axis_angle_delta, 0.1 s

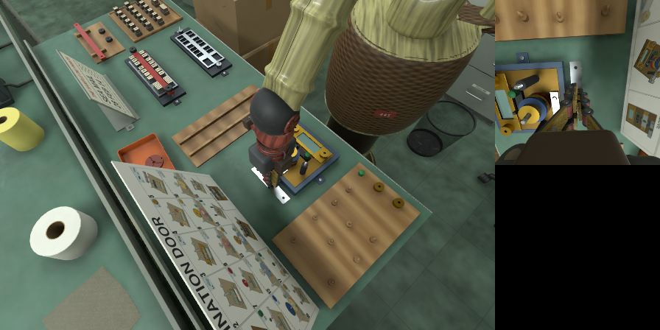R 512 -302 33, -1 1 -100, 79 -61 -1, 0. Base. Camera 784 -268 635, -44 -15 -88, -24 97 -4

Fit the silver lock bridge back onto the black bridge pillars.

position: -0.1 0.1 -1.2; rotation: -0.60 -0.80 0.04 0.3
base: 0.0 0.0 0.0
